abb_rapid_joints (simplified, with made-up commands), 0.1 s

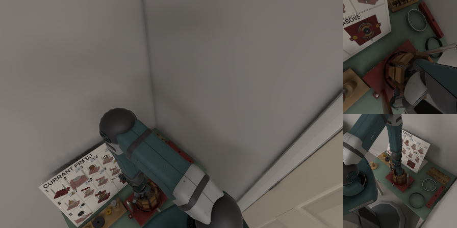R joints -31 62 121 3 93, 322 197 77, -36 48 -80, 32 -74 -59, 12, tips 17 23 108, 18 57 107, 6 44 66. Torso joints 842. Base. Camera 14 142 1014, 64 -26 -72, -38 -93 0
MoveAbsJ [-31.2,62.5,120.7,3.3,93.2], v10, fine, tool0;
g_MoveTo 12.5;
Set_thumb [16.5,23.3,107.9];
Set_index [18.5,57.5,107.2];
Set_middle [6.2,44.0,65.9];
Set_torso [841.8];
Set_base [0.0,0.0,0.0];

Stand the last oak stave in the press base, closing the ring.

MoveAbsJ [-30.9,62.6,120.7,3.2,92.9], v20, fine, tool0;
g_MoveTo 18.2;
Set_thumb [15.5,18.3,108.0];
Set_index [17.5,62.5,107.2];
Set_middle [6.2,43.6,66.5];
